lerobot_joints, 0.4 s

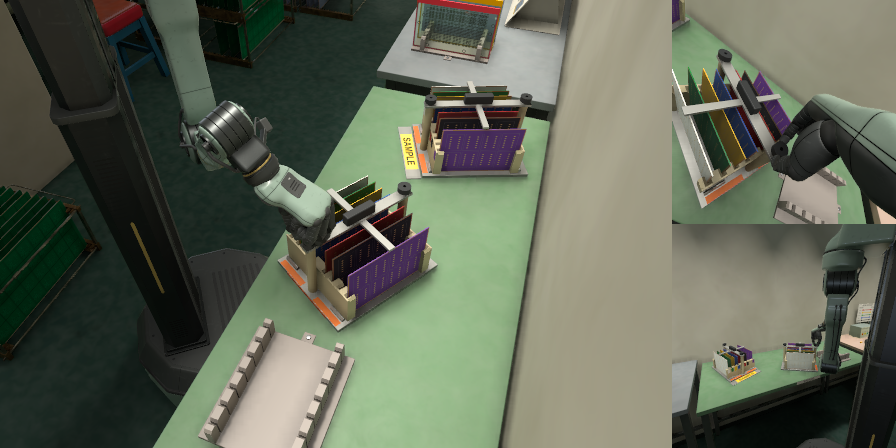R joints 83 5 128 26 -104 -31, 231 -408 187, 0 0 -100, 78 -63 0, 11, tips 20 35 148, 21 76 150, 8 54 76, -13 52 67. Torso joints 675. Base. Camera 91 -1026 901, 20 65 -73, 95 -31 -1
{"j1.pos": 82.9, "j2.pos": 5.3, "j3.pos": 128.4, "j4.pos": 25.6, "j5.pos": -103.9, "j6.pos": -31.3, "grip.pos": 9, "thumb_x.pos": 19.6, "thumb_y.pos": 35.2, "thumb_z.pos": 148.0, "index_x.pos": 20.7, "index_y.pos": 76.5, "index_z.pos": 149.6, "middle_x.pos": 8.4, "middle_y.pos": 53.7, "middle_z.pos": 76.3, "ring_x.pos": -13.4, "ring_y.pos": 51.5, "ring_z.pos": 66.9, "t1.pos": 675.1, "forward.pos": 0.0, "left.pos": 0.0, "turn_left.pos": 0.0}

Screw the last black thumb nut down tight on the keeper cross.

{"j1.pos": 82.8, "j2.pos": 4.9, "j3.pos": 128.1, "j4.pos": 25.4, "j5.pos": -103.2, "j6.pos": -31.6, "grip.pos": 0, "thumb_x.pos": 20.5, "thumb_y.pos": 43.8, "thumb_z.pos": 145.6, "index_x.pos": 21.9, "index_y.pos": 67.9, "index_z.pos": 147.3, "middle_x.pos": 8.4, "middle_y.pos": 53.8, "middle_z.pos": 76.2, "ring_x.pos": -13.4, "ring_y.pos": 51.6, "ring_z.pos": 66.8, "t1.pos": 675.1, "forward.pos": 0.0, "left.pos": 0.0, "turn_left.pos": 0.0}
